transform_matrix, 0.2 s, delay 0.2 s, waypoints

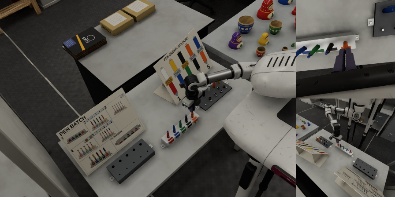R 591 -42 119, 0 -1 -100, 9 -100 1, 5. Base. Camera -41 640 1362, 54 -35 -77, -66 -74 -13
matrix: 0.996 0.086 0.000 0.591 0.086 -0.996 -0.006 -0.042 0.000 0.006 -1.000 0.119; gripper: 0.005
base: 0.000 0.000 0.000

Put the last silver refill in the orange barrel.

matrix: 0.997 0.083 0.004 0.591 0.083 -0.997 -0.004 -0.041 0.004 0.004 -1.000 0.119; gripper: 0.027
